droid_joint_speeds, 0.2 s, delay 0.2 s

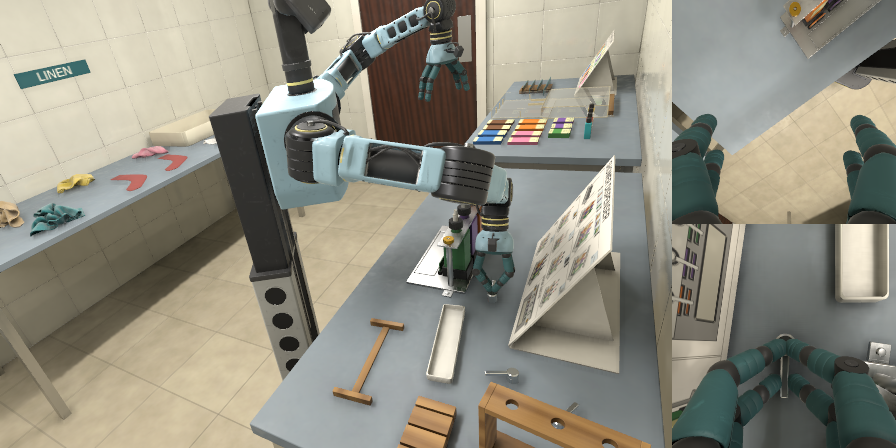R joints 82 27 -116 89 -99 81 88, 429 -178 35, -13 -32 -94, -93 37 0, 0, tips 19 -4 130, 19 8 130, -19 10 131, -19 -9 131. L joints 122 61 -97 102 -71 107 -116, 439 288 401, 0 0 -100, -93 -36 0, 112, tips 19 66 131, 19 -67 131, -19 -66 131, -19 66 131. Torso joints 756. Base. Camera 153 -1004 686, -7 89 -46, 99 -1 -17

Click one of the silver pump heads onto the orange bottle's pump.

[0.06, -0.01, -0.06, 0.01, 0.06, -0.03, 0.00, 1.00, 0.000, 0.006, -0.006, 0.000, -0.011, -0.006, 0.000, -0.015, -0.010, 0.000, 0.016, -0.011, 0.01, -0.01, 0.01, -0.02, 0.01, 0.01, 0.00, 0.00, 0.000, 0.000, 0.000, 0.000, 0.000, 0.000, 0.000, 0.000, 0.000, 0.000, 0.000, 0.000, -0.007, 0.000, 0.000, 0.00]
